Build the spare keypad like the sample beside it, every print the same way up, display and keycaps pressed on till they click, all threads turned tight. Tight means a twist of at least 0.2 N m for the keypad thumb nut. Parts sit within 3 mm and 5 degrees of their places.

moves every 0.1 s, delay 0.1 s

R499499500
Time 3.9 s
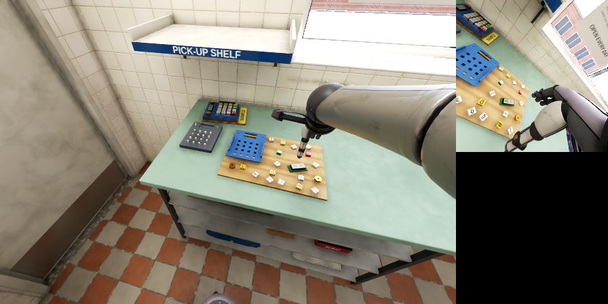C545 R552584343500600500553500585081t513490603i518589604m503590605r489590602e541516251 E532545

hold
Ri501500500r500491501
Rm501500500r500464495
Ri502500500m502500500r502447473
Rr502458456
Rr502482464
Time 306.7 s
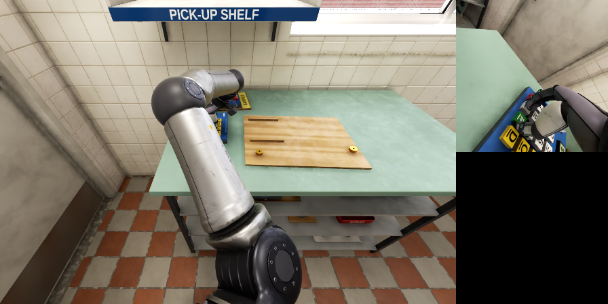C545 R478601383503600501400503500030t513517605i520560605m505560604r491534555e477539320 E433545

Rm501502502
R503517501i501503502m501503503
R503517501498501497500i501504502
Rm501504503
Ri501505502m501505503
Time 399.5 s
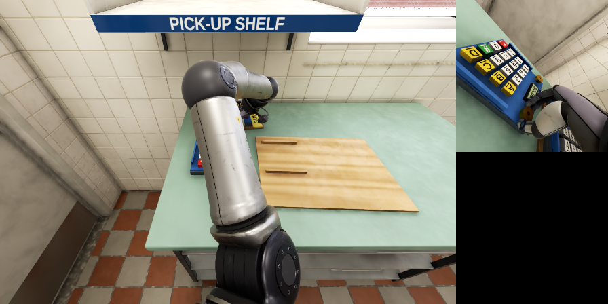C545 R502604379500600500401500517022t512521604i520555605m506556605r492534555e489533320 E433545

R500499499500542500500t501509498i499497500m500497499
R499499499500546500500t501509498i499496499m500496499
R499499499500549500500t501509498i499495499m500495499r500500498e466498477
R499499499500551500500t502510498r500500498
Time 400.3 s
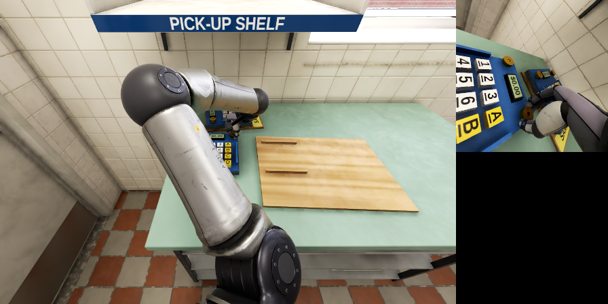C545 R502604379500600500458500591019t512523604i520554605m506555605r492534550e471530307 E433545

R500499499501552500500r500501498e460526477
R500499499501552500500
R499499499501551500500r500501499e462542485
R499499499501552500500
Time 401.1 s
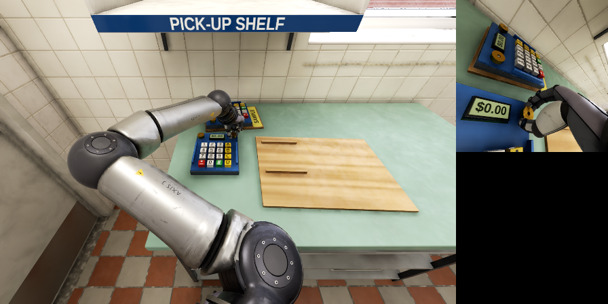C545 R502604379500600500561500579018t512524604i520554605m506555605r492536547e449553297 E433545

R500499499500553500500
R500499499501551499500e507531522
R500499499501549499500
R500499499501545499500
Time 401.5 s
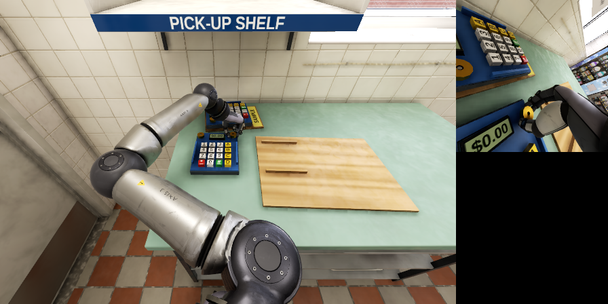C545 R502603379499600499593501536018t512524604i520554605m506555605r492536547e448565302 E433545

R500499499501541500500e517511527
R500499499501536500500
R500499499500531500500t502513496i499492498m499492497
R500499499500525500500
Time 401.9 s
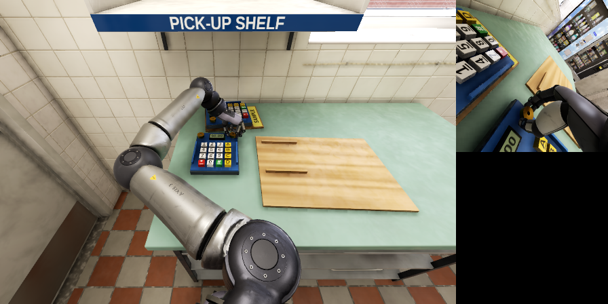C545 R502603379500600500600500491018t512524604i520554605m506555605r492536547e453570309 E433545

R500499499500520500500
hold
hold
hold
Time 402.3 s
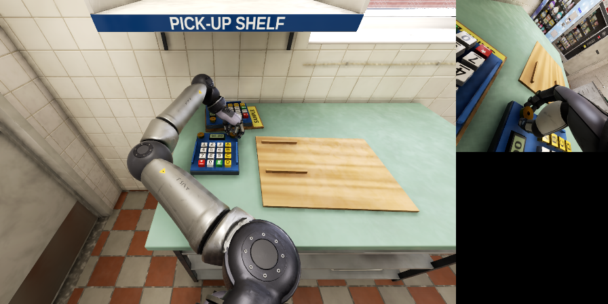C545 R502603379501600500595500468018t512524604i520554605m505555605r492536547e457570314 E433545

R500499499500501501500
hold
hold
R500499499500498500500t502510497i499494498m500494497
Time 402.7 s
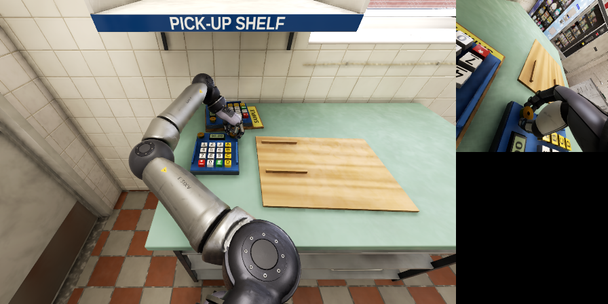C545 R502603379500600500594500466018t512524604i520554605m505555605r492536547e457570315 E433545

R499499499501495500500t501504499i500498499m500498499
R499499499501489500500t500499500i500501500m500501500
R499499499501484500500t500498500i500502500m500502500e490503489
R500499499501477499500t500497500i500503500m500503500
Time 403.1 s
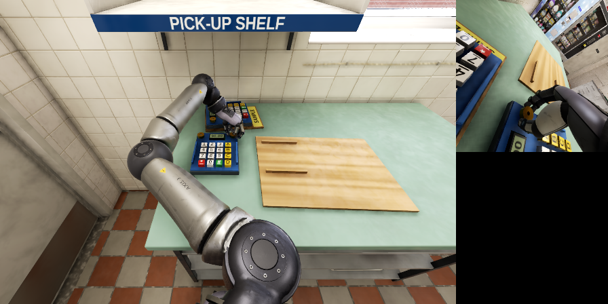C545 R502604379500600500595500470020t512523604i521555605m505556605r492536547e456570314 E433545

R500499499502471499500t500496500i500504500m500504500
R500499498503464500500t500495500i500506500m500505500r500499504
R500499498503458500500e482491472
R500499498503451500500r500499505
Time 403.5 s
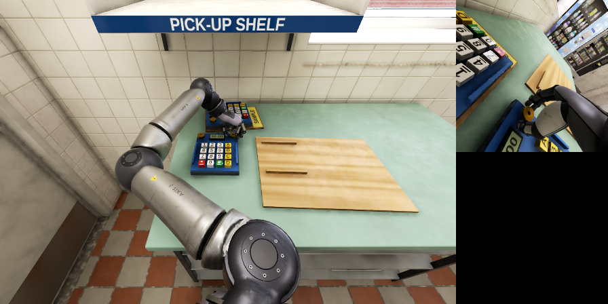C545 R502604379499600502600501503030t512518604i521561605m505561605r492535549e450569305 E433545

R501499498503447500500i499501500r500499504e488474472
R501498498503444500500r500499504
R502498498503443500500e505448483
R502498499502442500500
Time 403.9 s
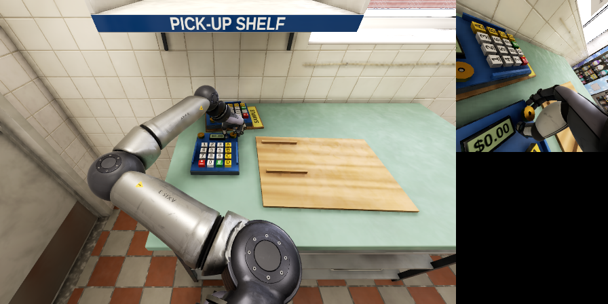C545 R501604379496600504587501549033t512517604i520562605m505562605r492534554e448563299 E433545

R502498499502442500500e529435501
R502499499501442499500
R501499499501442499500e542449516
R501499499501441499500
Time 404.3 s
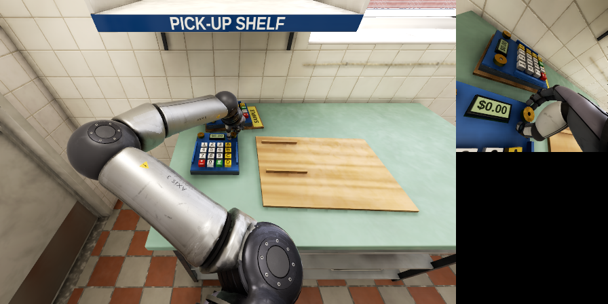C545 R502604379493600502543501590033t512516604i520562605m505562605r492534555e454543298 E433545

R500499499501441499500e545470526
R500499500502440499500
R500499500502440499500e544487530
R500499500502440499500
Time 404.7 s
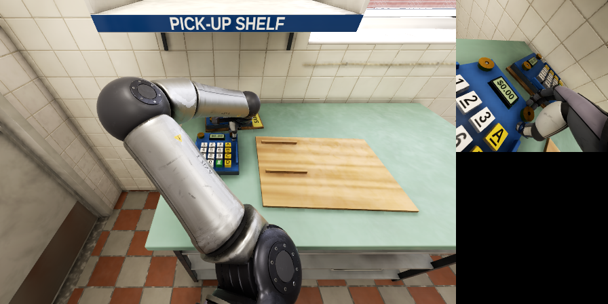C545 R502604379494600498475501597033t512516604i520562605m505562605r492534555e471531307 E433545

R500499499502441498500
R500499499502442498500e538502527
R500499499503444498500
R500499499503447499500
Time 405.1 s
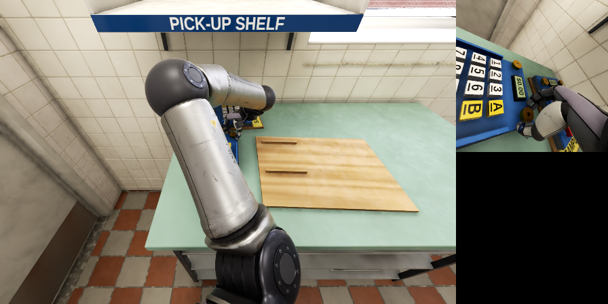C545 R502604379498600497422500563033t512516604i520562605m505562605r492534555e483530315 E433545

R500499498503451499500e525511520
R500499498502458500500
R500499499502464500500
R500499499502471500500
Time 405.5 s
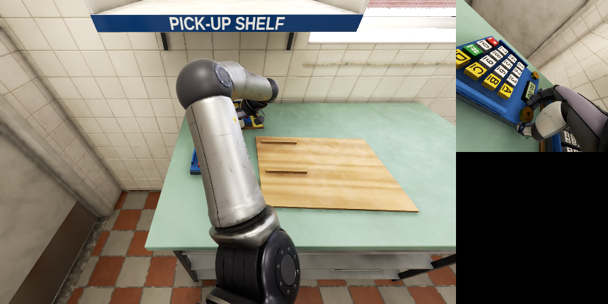C545 R502604379500600499402500522033t512516604i520562605m505562605r492534555e489532320 E433545

R500499499501477500500
R500499499501485500500
hold
hold
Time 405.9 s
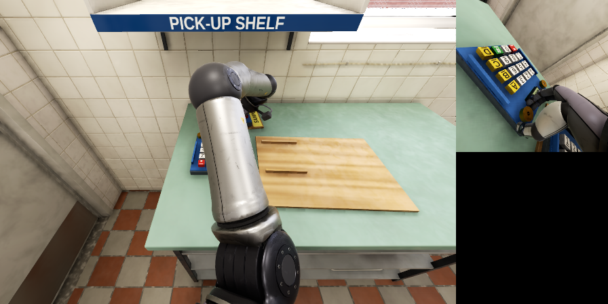C545 R502603379500600500400500494033t512516604i520562605m505562605r492534555e492535323 E433545

hold
hold
R499499499500502500500t500504500i500496500m500496500
R499499499500505500500i500495500
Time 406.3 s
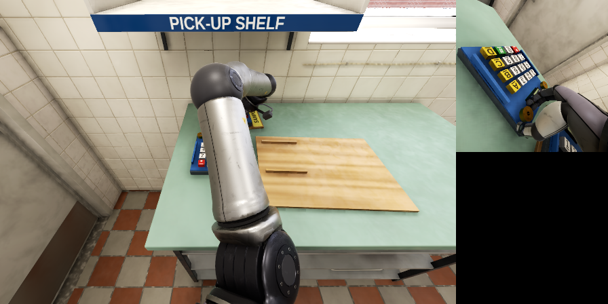C545 R502604379500600500400500491032t512517604i520562605m505561605r492534555e493535323 E433545

R500499499500509500500t500504500i500495500m500495500
R500499499500513500500t500503500i500495500m500495500e493497496
R500499499500518500500t500503500m500496500
R499499499500522500500t500503500
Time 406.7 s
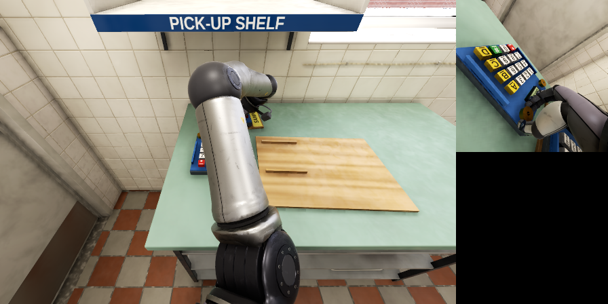C545 R502604379500600500400500501022t512521604i520556605m505556605r492534555e492534322 E433545

R499499499500528500500t501502500
R500499499500533500500t502508498i500496499m500497499r500500498e483492487
R500499499500538500500t503514496i499494498m500494497
R500499499500542500500t502510498i499496499m500496499r500500497
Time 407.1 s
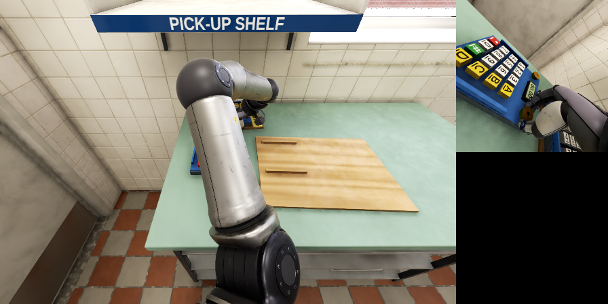C545 R502604379500600500406500535019t512523604i520554605m505555605r492534554e486531318 E433545

R500499499500546500500t501510498i499495499m500495498e470495479
R500499499500549500500r500500498
R500499499500551500500r500500498
R500499499500551500500r500500498e460506474
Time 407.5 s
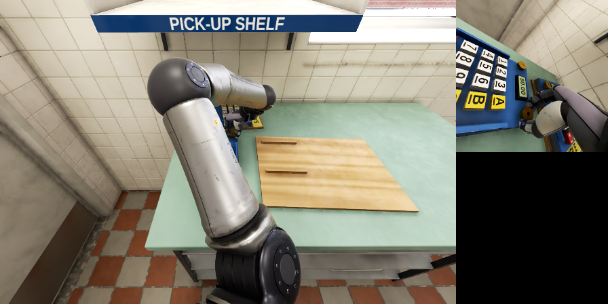C545 R502604379500600500430500571019t512523604i520554605m506554605r492534551e480530313 E433545

R500499499500551500500
R500499499500551500500r500500498
R500499499501552500500
R500499499501552500500e460526477
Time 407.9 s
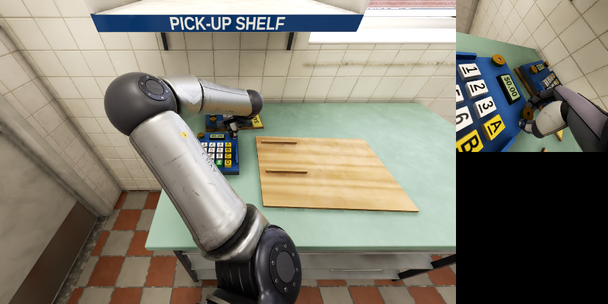C545 R502604379500600499484501599019t512523604i520554605m506555605r492534549e465533303 E433545

R500499499501552500500t502510497r500501499
R500499499501551500500e462542485
R500499499501552500500m499494498r500501499
R499499499501552500500r500501499
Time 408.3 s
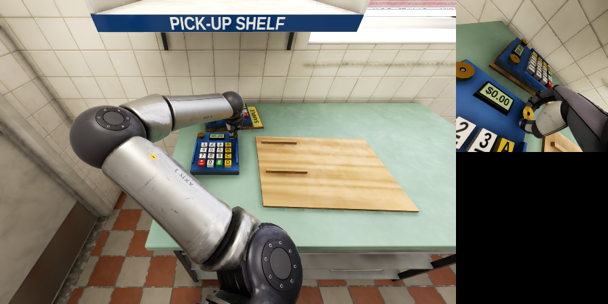C545 R502604379500600500531500595019t512523604i520554605m506555605r492535548e456540298 E433545

R499499499500552500500e477558501
R500499499500552500500r500501499
R500499499501553500500t502509498
R500499499501553499500t502511497i499494498m500493498
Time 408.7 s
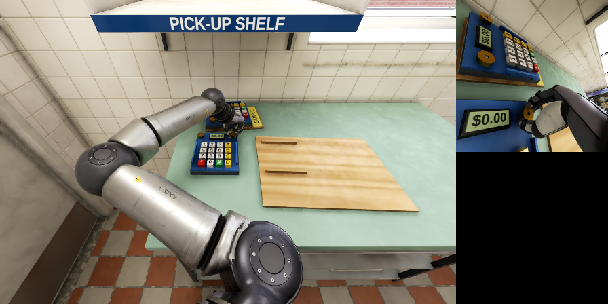C545 R502604379499600499576501565019t512523604i520554605m505555605r492536547e448557297 E433545

R500499499501551499500t502509498i499495498m500494498e508532524
R500499499501549499500t502511498i499494498m500493498
R500499499501545500500t502509498m500494498
R500499498500541500500i500495499
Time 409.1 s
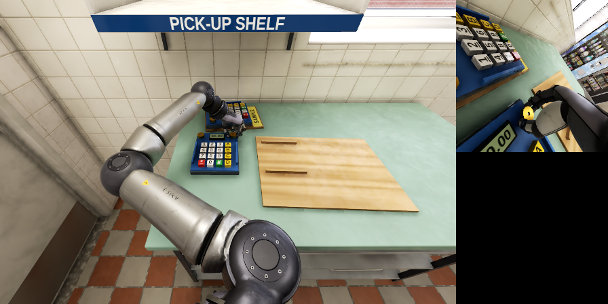C545 R502604379500600500599500512018t512523604i520554605m505555605r492536547e450569306 E433545

R500499498500536500500
R500499499500531500500e516504520
R500499499500525500500
R500499499500520500500
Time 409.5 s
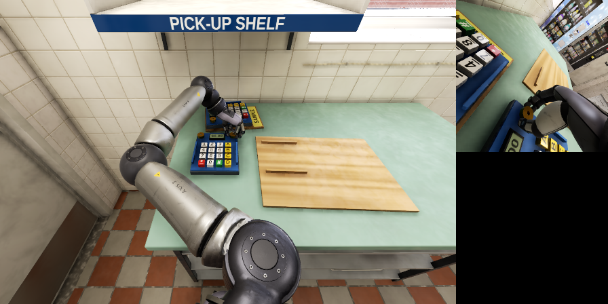C545 R502604379500600500598500479019t513523604i520554605m505555605r492536547e454570311 E433545

hold
R500499499500507500500
hold
hold
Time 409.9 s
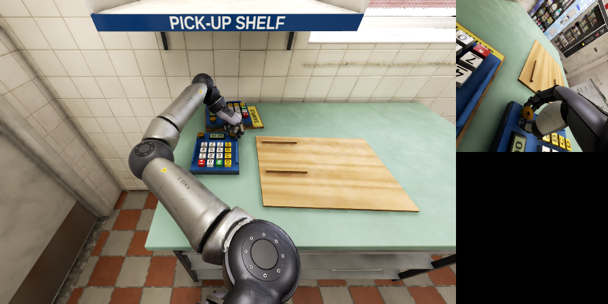C545 R502603379500600500594500466019t513523604i520554605m505555605r492536547e457570315 E433545

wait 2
R499499499501497500500t501505499i499497499m500497499
R499499499501494500500t500501500i500499500m500499500
R499499499501489500500t500499500i500502500m500502500
R500499499501484500500t500497500i500503500m500503500
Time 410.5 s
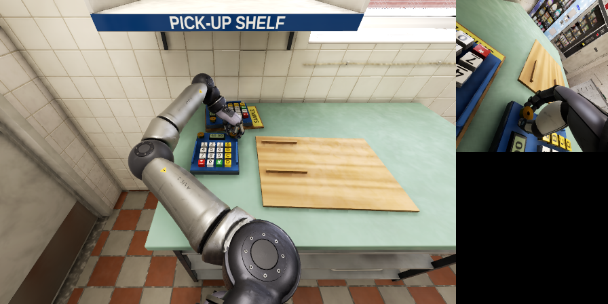C545 R502603379500600500595500467020t513523604i520555605m505555605r492536547e457570314 E433545

R500499499501477500500t500496500i500504500m500504500e487502484
R500499499502471500500t500495500i500506500m500505500r500499502
R500499498502464500500r500498505
R500499498503458500500r500498505e481493471
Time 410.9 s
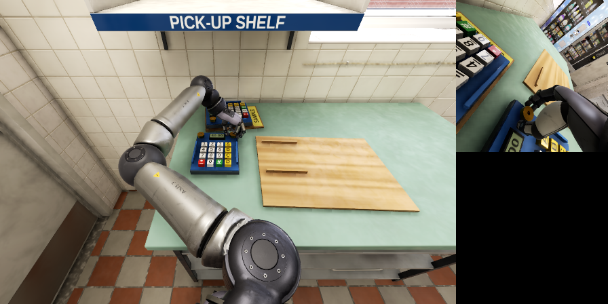C545 R502603379500600501599500488028t513519604i520559606m505560605r492536547e453570310 E433545

R500499498503452500500r500499505
R501498498503447500500r500500504
R501498499503444500500r500500503e495459476
R502498499503442500500r500500502
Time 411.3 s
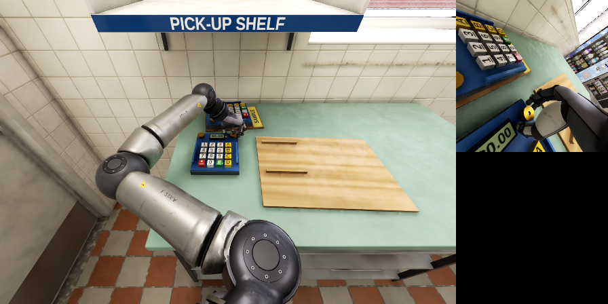C545 R502604379497600504591502542033t513517604i520562605m505562605r492534554e448563299 E433545

R502498499503442500500e517438491
R502498498502442500500
R502499498501442499500e537440509
R501499499501442499500
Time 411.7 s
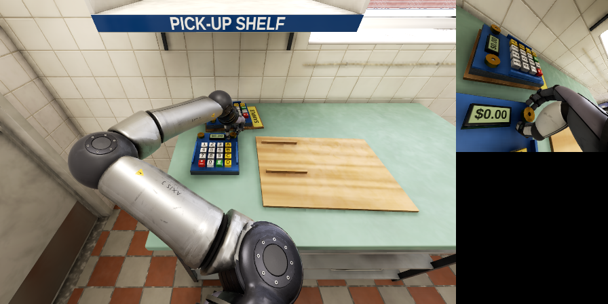C545 R502604379493600503556501583033t513517604i520562605m505562605r492534555e451548297 E433545

R501499500501441499500e544461522
R500499500501441499500
R500499500502440499500e545480529
R500499500502441499500
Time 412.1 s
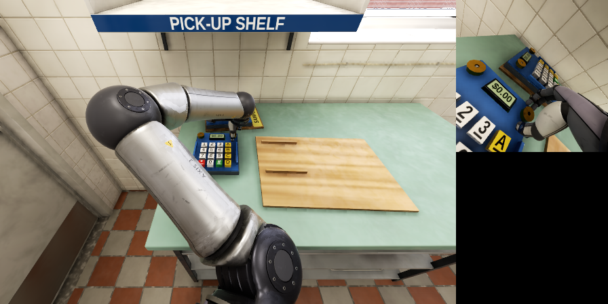C545 R502604379493600499498501600033t513517604i520562605m505562605r492534555e464534303 E433545

R500499499502441499500
R500499499502441498500e541497529
R500499499502442498500
R500499499503443498500
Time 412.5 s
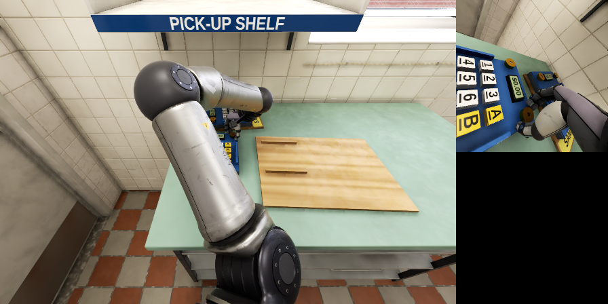C545 R501604379496600496439500579033t513517604i520562605m505562605r492534555e478530311 E433545

R500499499503447499500e530509523
R500499498503451499500
R500499498502458500500
R500499499502464500500
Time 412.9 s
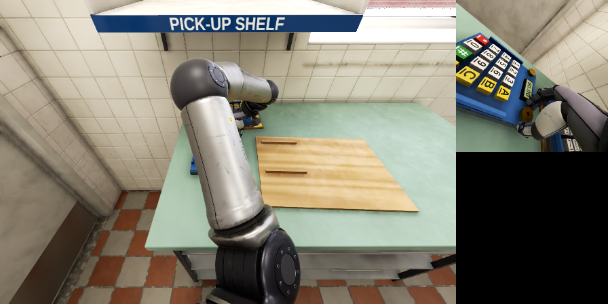C545 R502604379500600498404500527033t513517604i520562605m505562605r492534555e489533320 E433545

R500499499502471500500
R500499499502477500500
R500499499501485500500e504507506
R500499499
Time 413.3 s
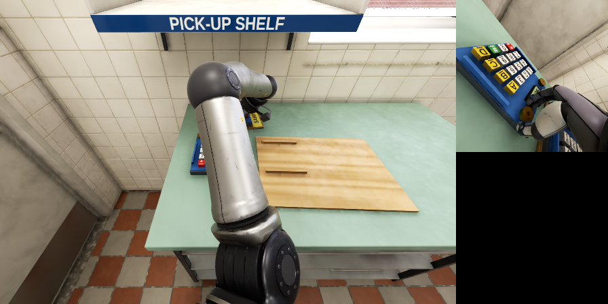C545 R502604379500600500400500498033t513517604i520562605m505562605r492534555e492534322 E433545

hold
hold
hold
R500499499500502500500t500504500i499495500m500496500
R499499499500505500500t500505500i499494500m500495500
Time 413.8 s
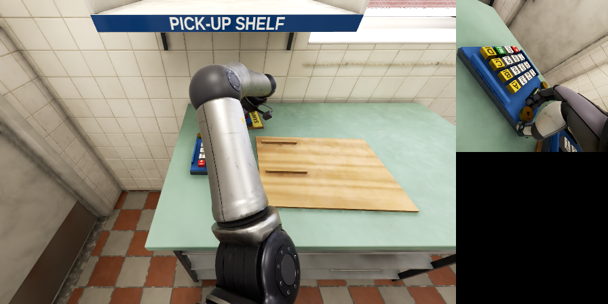C545 R502604379500600500400500491033t513517604i520562605m505562605r492534555e492535323 E433545

R499499499500509500500i500494500m500495500
R499499499500513500500t500504500i500495500m500495500
R500499499500518500500t500504500i500497500
R500499499500522500500t500504499i500498499m500499499
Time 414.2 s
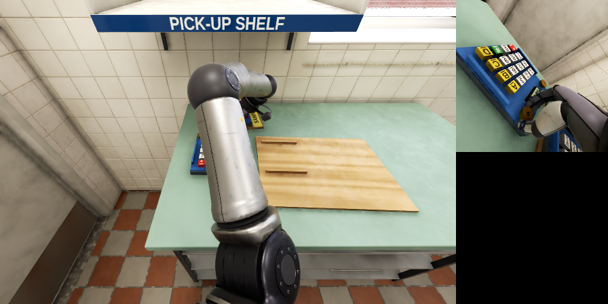C545 R502604379500600500400500499022t513521604i520556606m505556605r492534555e491534322 E433545

R500499499500528500500t501509497i499496498m500497498r500500498e486493489
R500499499500532500500t503515496i499493498m500494497
R499499499500538500500t503514496r500500497
R499499499500542500500t503514496i499492498m500494498
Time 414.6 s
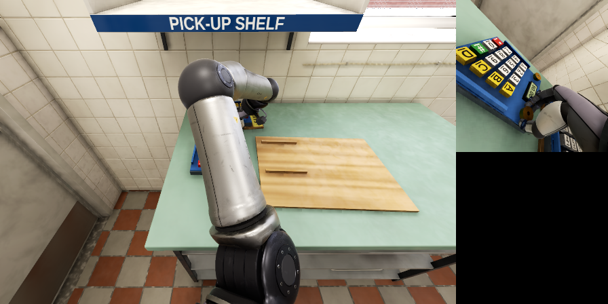C545 R502604379500600500403500525019t511523604i520554605m505554604r492534554e488532319 E433545

R499499499500547500500m500494498r500500498e469494478
R499499499500549500500r500500498
R499499499500551500500r500500498
R499499499500551500500e460506474
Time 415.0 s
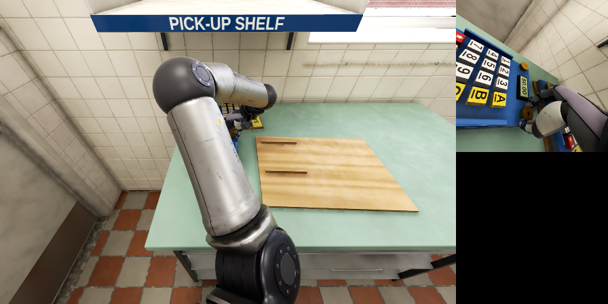C545 R502604379500600500430500571018t511523604i520554605m505554604r492534551e477530311 E433545

R499499499500551500500t504515496r500500498
R499499499501552500500
R499499499501552500500e458521475
R499499499501552500500r500501499
